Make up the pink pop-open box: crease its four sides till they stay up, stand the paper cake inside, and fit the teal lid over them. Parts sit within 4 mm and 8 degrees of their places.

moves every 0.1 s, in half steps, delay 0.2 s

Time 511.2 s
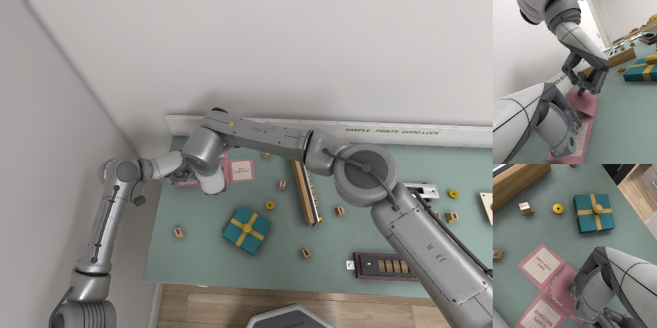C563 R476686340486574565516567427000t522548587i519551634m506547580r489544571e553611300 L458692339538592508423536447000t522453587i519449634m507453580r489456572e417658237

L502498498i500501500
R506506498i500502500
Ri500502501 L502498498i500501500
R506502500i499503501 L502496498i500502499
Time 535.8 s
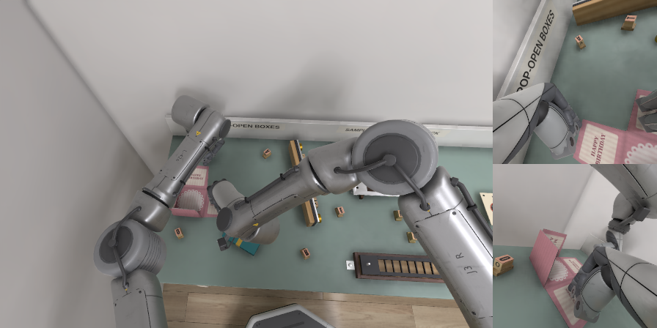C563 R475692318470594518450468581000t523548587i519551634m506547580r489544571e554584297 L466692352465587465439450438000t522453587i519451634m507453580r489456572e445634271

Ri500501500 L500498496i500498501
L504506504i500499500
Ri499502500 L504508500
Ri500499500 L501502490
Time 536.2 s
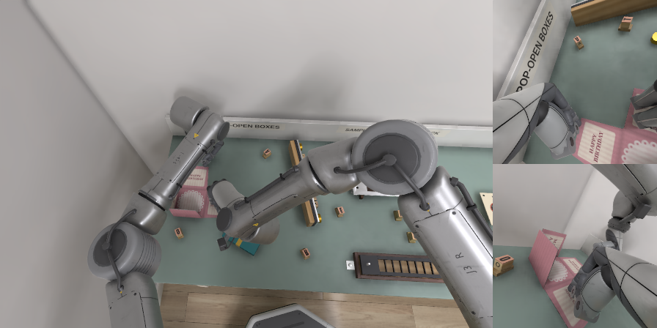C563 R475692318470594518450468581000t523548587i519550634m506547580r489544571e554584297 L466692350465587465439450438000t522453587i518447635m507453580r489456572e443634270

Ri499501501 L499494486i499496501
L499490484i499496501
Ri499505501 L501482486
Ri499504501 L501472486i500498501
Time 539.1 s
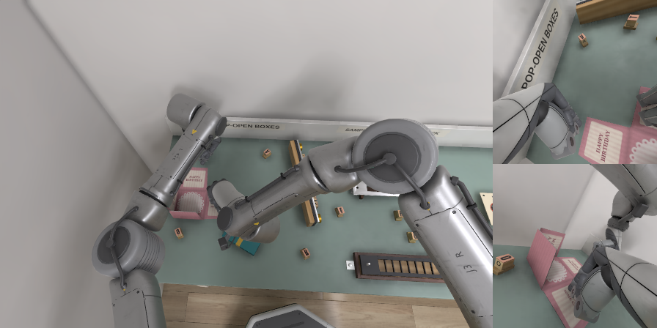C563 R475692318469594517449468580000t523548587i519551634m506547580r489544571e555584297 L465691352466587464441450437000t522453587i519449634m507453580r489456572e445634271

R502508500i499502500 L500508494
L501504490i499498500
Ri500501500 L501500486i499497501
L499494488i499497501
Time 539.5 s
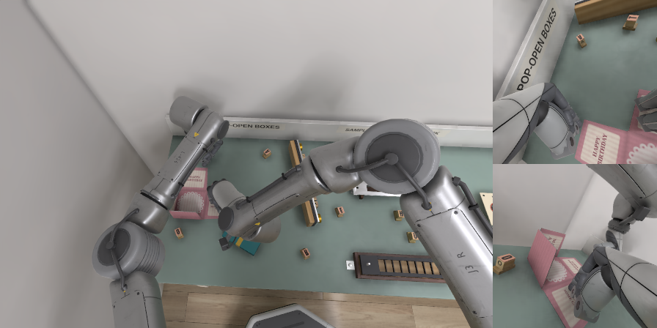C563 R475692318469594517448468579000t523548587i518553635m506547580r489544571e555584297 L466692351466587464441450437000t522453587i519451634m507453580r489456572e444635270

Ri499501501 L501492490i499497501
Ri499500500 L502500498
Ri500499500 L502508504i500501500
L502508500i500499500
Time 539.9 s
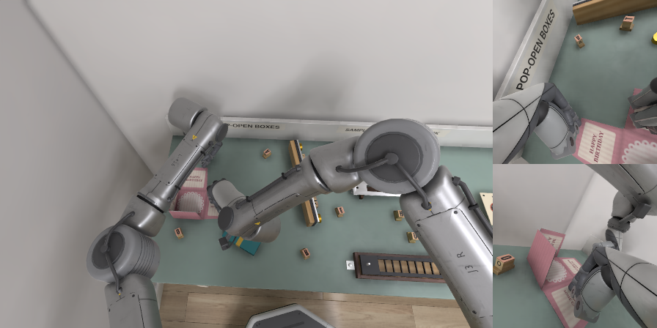C563 R475692318469594517448468579000t523548587i519552634m506547580r489544571e555584297 L465692349466587464441450437000t522453587i518447635m507453580r489456572e442635269

L501502490i500499500
Ri500501500 L499496486i499497501
L501490484i499497501
L501482486i499497501e490488499
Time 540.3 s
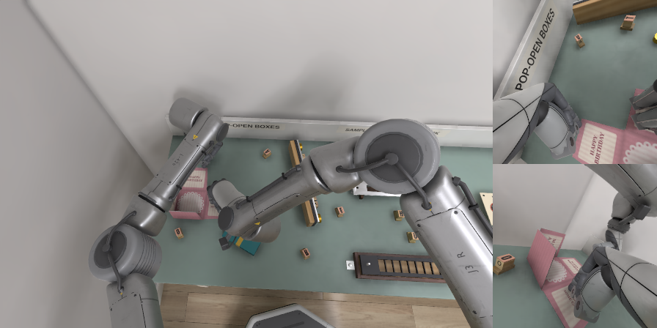C563 R475692318469594517448468579000t523548587i519551634m506547580r489544571e555584297 L465692349466587464441450437000t522453587i519450634m507453580r489456572e442635269

Ri499503501 L503472488
Ri498507502 L501460486i500503499
Ri499504501 L501454480i500503499
Ri499505501 L499454474i500502499
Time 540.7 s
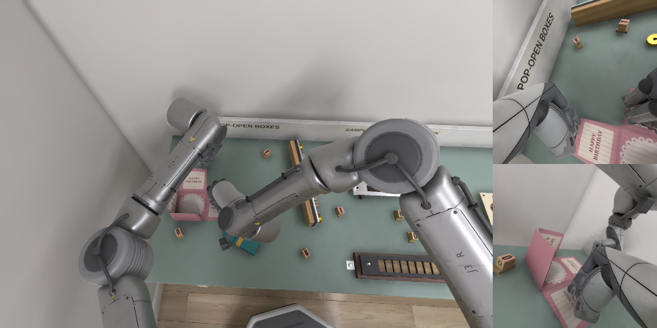C563 R475692318469594517448468580000t522547587i519549633m506547580r489544571e555584297 L465689347466587464441450437000t522453587i518445636m507453580r489456572e439634268

Ri499505501 L499460476
R502504500 L500488504
R502500500i499506502 L496522538
Ri499506502 L492552548
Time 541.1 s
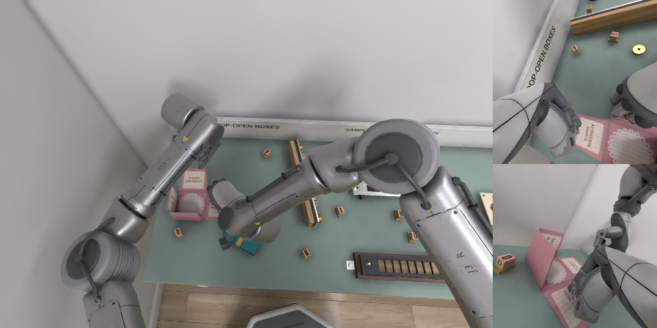C563 R475692318469594517448468580000t522547587i519549634m506547580r489544571e555584297 L465680342466587464441450436000t522453587i519448634m507453580r489456572e434631265

R504500500i498506502 L484562539
Ri499504501 L487544519
Ri499501500
hold
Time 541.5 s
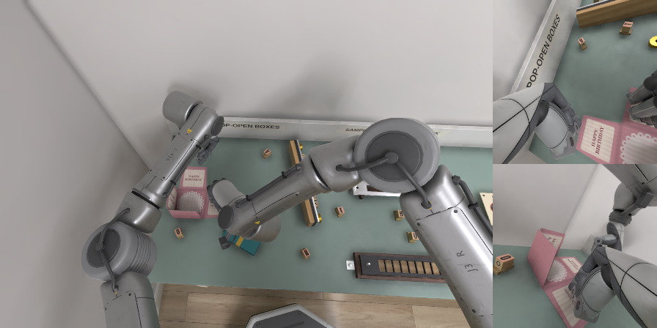C563 R475692319469594517448469580000t523548587i518555635m506547580r489544571e555584297 L463689351466586463441450437000t522453587i519448634m507453580r489456572e443632270

hold
Ri499501500
hold
R502500498500498500500 L506500498
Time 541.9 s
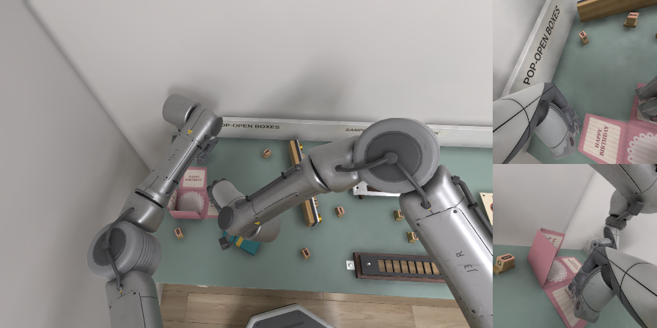C563 R475692318469594517448469580000t523548587i518553635m506547580r489544571e555584297 L462691351466587463441450437000t522453587i519448634m507453580r489456572e443633270

R502504498 L516506499500498500500
R502508498500496500500i499503501 L522510497500496500500
L516508493
L507506490i499497501
Ri499501500 L501504490
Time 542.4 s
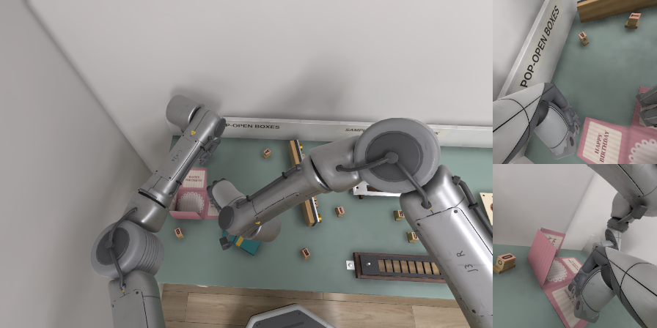C563 R475692318469594517447469579000t523548587i519552634m506547580r489544571e556584297 L464692352466587463441450436000t522453587i519448634m507453580r489456572e445634271

L499500488i499496502
L499494488
L501494490
Ri500498500 L502502500i500499500
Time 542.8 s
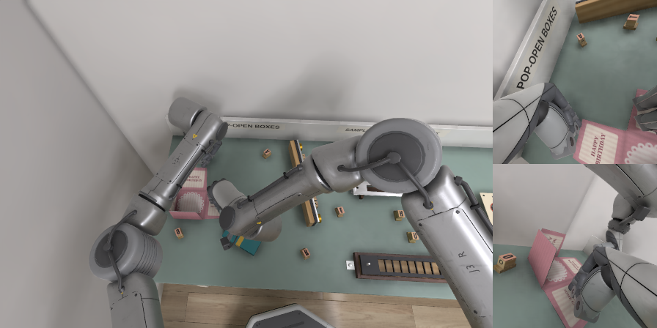C563 R475692318469594517447468578000t523548587i518553635m506547580r489544571e556584297 L465692350466587463442450436000t522453587i519450634m507453580r489456572e443635270

L502510506i500501500
Ri500499500 L500508498i500501500
Ri500501500 L501502488i500500501
R502508498 L499494484i500498501
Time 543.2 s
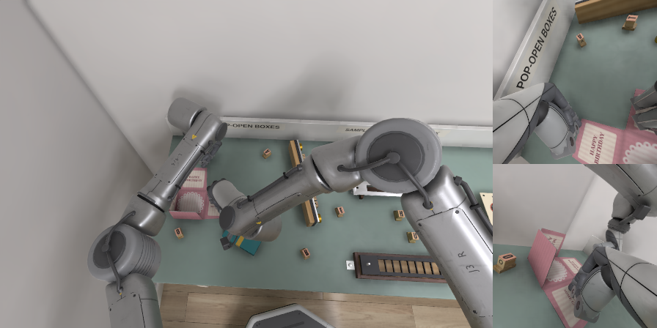C563 R475692318469594517447468578000t523548587i518552635m506547580r489544571e556584297 L465692350467587463442450436000t522453587i519451633m507453580r489456572e443635270

L499488484i499496501
Ri499504501 L501480488i500499500
Ri499505502 L503470488i500500499
L503460484i500499500
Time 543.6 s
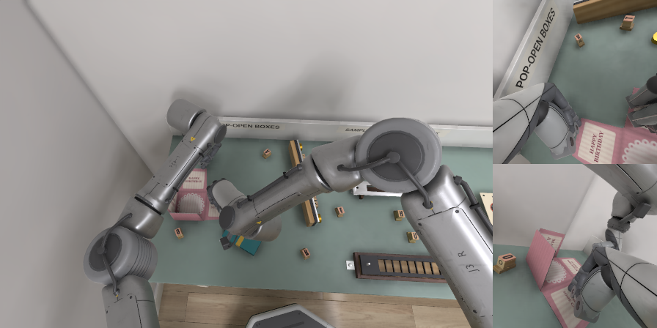C563 R475692318469594517447468578000t523548587i519550634m506547580r489544571e556584297 L465692348466587463442450436000t522453587i519448635m507453580r489456572e440635268

L503454478i500499500e480478493
Ri499505501 L502454470
L499464478
R502504498i500501500 L497496510
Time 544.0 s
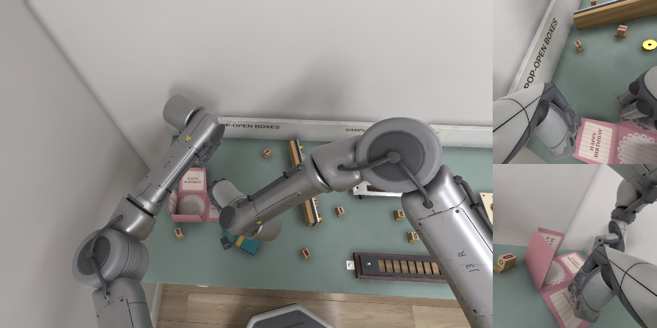C563 R475692318469594516446468578000t523548587i519551634m506547580r489544571e556584297 L465684345466587463442450435000t522453587i519449634m507453580r489456572e437632267

R502502498i498507502 L494528540
Ri500499500 L488554547i500498501
Ri500498499 L484558535i500499500
R502500498i501495498 L489538515502500502500i500498501
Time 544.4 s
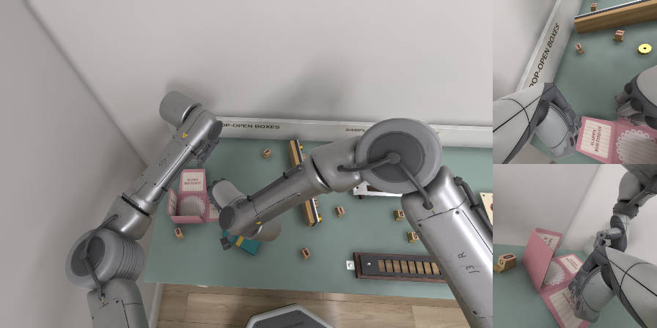C563 R475692318469594517446468578000t523548587i518553634m506547580r489544571e556584297 L464682345467587463442450436000t522453587i519450634m507453580r489456572e438631268

Ri501494498
Ri501495498
Ri501495498
Ri500498499
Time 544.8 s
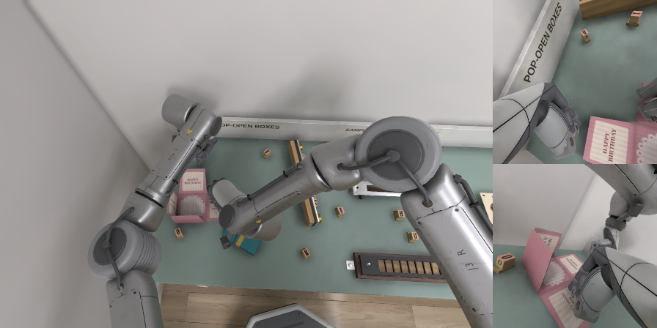C563 R475692319469594516446469578000t523548587i519552634m506547580r489544571e556584297 L461691351466586463442450436000t522453587i519448635m507453580r489456572e443633270

Ri500499500
Ri500498499
R502502498500496500500i500497499 L497502486500494500500
R502502498500488500500i501495498 L493504474500488500500
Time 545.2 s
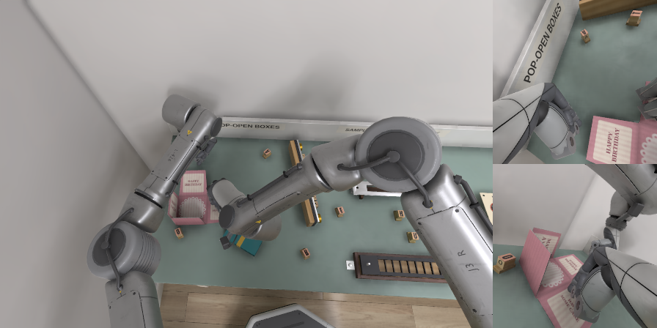C563 R475692318469594516446469578000t523548587i519548633m506547580r489544571e556584297 L461691351466587463442450436000t522453587i519448635m507453580r489456572e443633270

L492504468500490500500
R504502498500494500500i501495498 L497500472
L501486478i499499500
L503468484
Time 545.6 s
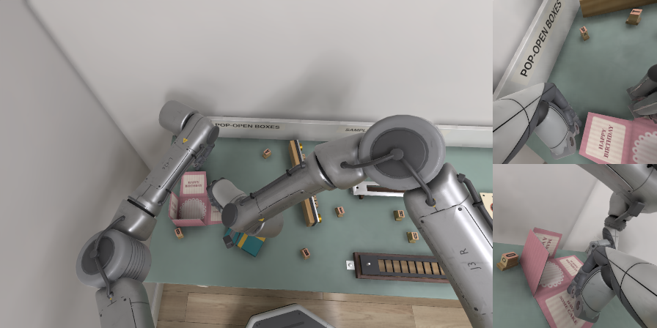C563 R475692318468594515442469575000t523548587i520544631m506547580r489544571e557584298 L460692347468587461446450432000t522453587i519449634m507453580r489456572e438635267

R502502500 L503454480
Ri500499499 L504448470i500501500
L502452456496492502500
Ri500501500 L503458448492482504500i500501500e473482485
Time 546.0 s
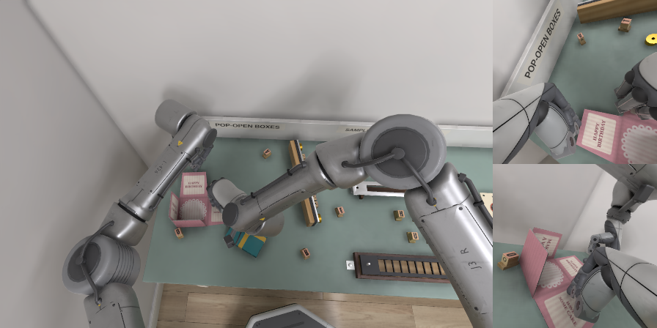C563 R475692318468594514441469575000t523548587i520542630m506547580r489544571e558584298 L460685343468587462446450432000t522453587i519448634m507453580r489456572e433634264

L502472452490478505500
L502484460490480505500
Ri499501501 L504494464490480505500
L502496466492480504500
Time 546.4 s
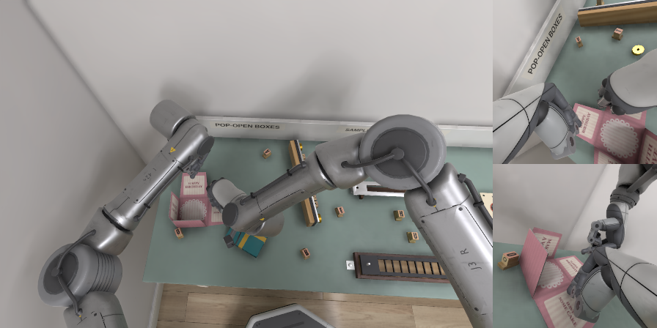C563 R475692318468594514441469575000t523548587i520542630m506547580r489544571e558584298 L460678333471584454455446429000t522453587i519449634m507453580r489456572e427631260

L502502468492482504500
L502508470490482503500
Ri499502501 L502512470490482503500
L500514470492482504500
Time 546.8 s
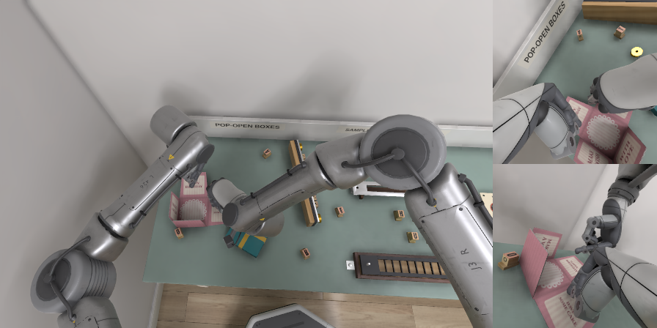C563 R475692318468594514441469575000t523548587i520542630m506547580r489544571e558584298 L460678326475580446467440427000t522453587i519449634m507453580r489456572e424631258

Ri499503501 L500522468492476504500
Ri499503501 L498534466490470503500
Ri499504501 L498540470492468502500
R502500500 L499538480498472500500
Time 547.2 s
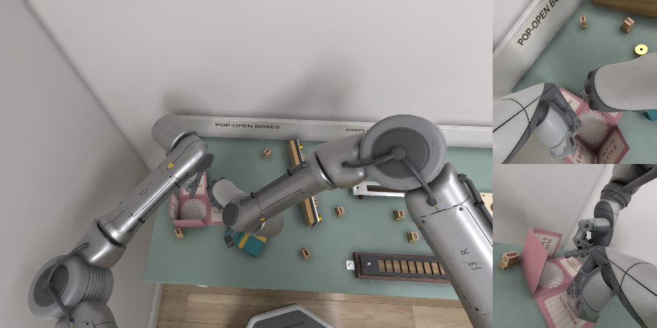C563 R475692318468594514441469575000t523548587i520543631m506547580r489544571e558584298 L460682319483576437480435427000t522453587i519449634m507453580r489456572e422634255

L499530488500478500500
Ri499502501 L500522492500486500500
R504498500i499502501 L502514494
Ri499501501
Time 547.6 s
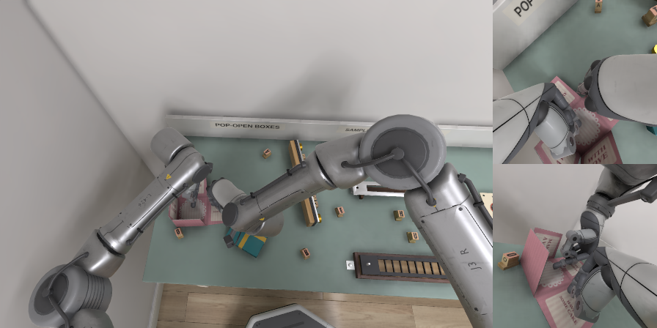C563 R475692318468594514441469575000t523548587i520545631m506547580r489544571e558584298 L460690315495574433494433426000t522453587i519449634m507453580r489456572e420639252

R502496500i499500500
R502496498i500498499 L504498498
R502496498i499500500
Ri499504502 L504498498
Ri499506503
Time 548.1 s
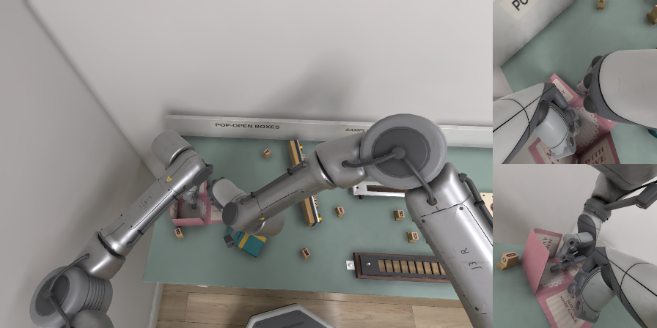C563 R475692318468594514441469575000t523548587i520545631m506547580r489544571e558583298 L460691315496574433495433426000t522453587i519449634m507453580r489456572e420640251

hold
hold
R504494494500502500500 L502484504502502500500
R507490488500506500500 L503470514502504500500
R511490473498510500500 L502462534502508500500
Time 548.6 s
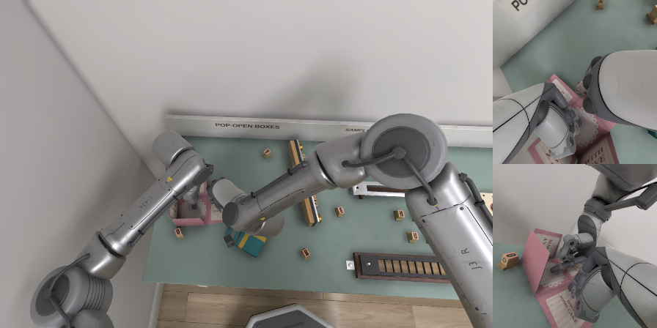C563 R475692318468594514441469575000t523548587i519551634m506547580r489544571e558583298 L460691315495574433495433426000t522453587i519449634m507453580r489456572e420640251

R514496461498514500500 L501464552502510500500
R512502467500514500500 L501472564504510500500
R507508478500510500500 L500484570504510500500
R505510488 L498490572504510500500
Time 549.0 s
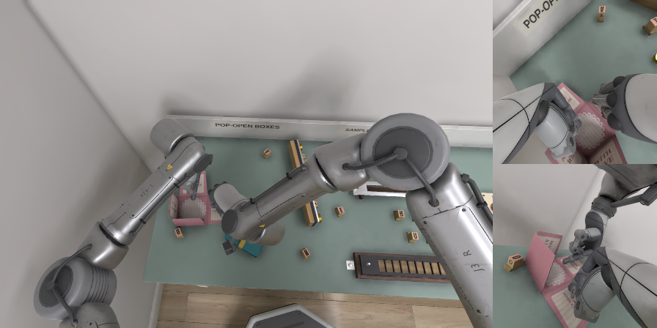C563 R477690314469594515447470579000t523548587i519551634m506547580r489544571e557582297 L460685322492575434491434425000t522453587i519449634m507453580r489456572e424636256

R502508496 L500494572504510500500
R502504504 L500498570506510500500
R499504510i500501500 L500504570506512500500
R499504516 L499518562506512500500
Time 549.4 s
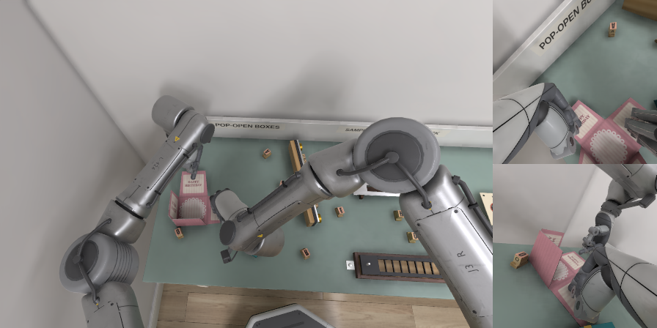C563 R477692311470594517450469581000t523548587i519551634m506547580r489544571e555584297 L459683337489576436486435425000t522453587i519449634m507453580r489456572e435631266

R499504516 L500534548504510502500
R499504510i499503501 L501542524504510502500
Ri499504502 L502538504504508500500
L500522496504504500500
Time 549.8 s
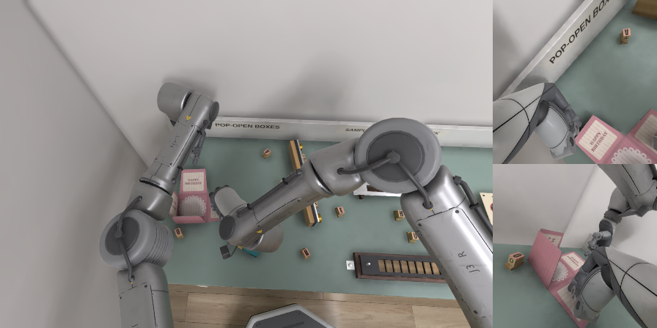C563 R477692314470594517450469581000t523548587i519550633m506547580r489544571e555584297 L459686350484578439479437425000t522453587i519449634m507453580r489456572e453628275

R500502498i499502501
hold
hold
hold
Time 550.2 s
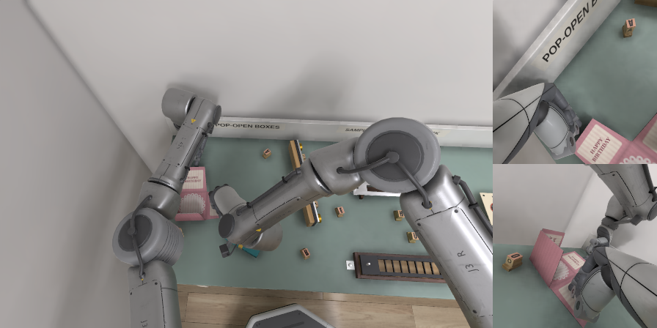C563 R477692314470594517450469581000t523548587i518553635m506547580r489544571e555584297 L459692352482579441477438425000t522453587i519449634m507453580r489456572e455630276

Ri500499500
L502498494
L502496492
hold
hold
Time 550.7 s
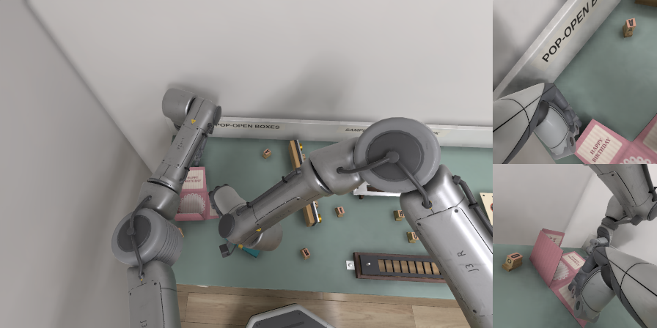C563 R477692314470594517450469581000t523548587i518552635m506547580r489544571e555584297 L459692352482579441477438425000t522453587i519449634m507453580r489456572e454630275

L502498496
hold
L502500492500502500500
R504502498 L505504486
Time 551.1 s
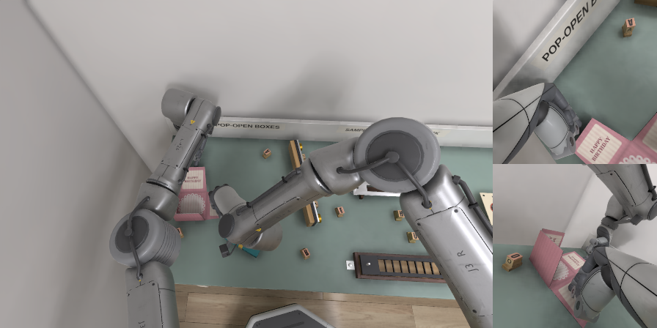C563 R476692314470594517450469581000t523548587i519552635m506547580r489544571e555584297 L459692351482579441477438425000t522453587i519449634m507453580r489456572e453631275

L505506480500502500500
Ri500499500 L503504474i500499500e473508487
L501492474
L501476480500500500500
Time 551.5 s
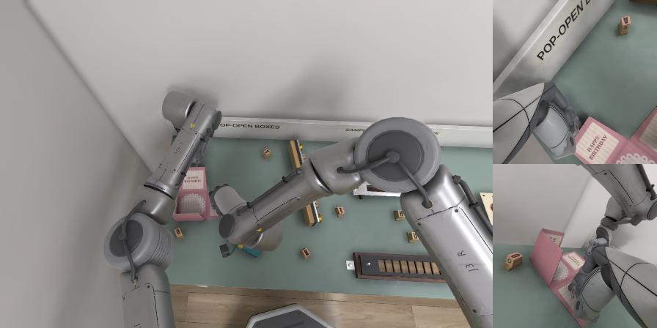C563 R477692314470594517450469581000t523548587i519552635m506547580r489544571e555584297 L459692350481579441476439425000t522453587i519450634m507453580r489456572e450632274

L503460480
L503450474
L504450462498498500500
L502452452498494500500
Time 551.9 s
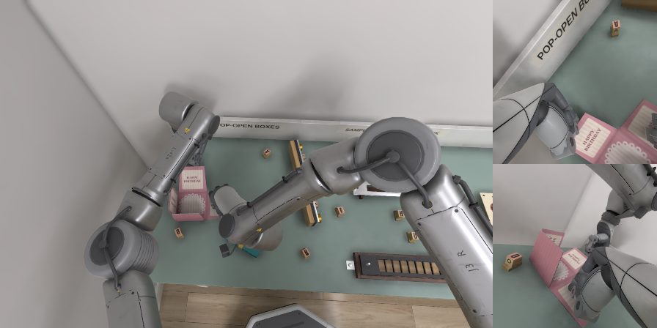C563 R477692314470594517450469581000t523548587i519552635m506547580r489544571e556584297 L459687345481579442476439425000t522453587i519451634m507453580r489456572e443631270

L503462442496488502500
L503476434492486502500
L504492432492484502500i499497501
L501508436492484500500e464514468
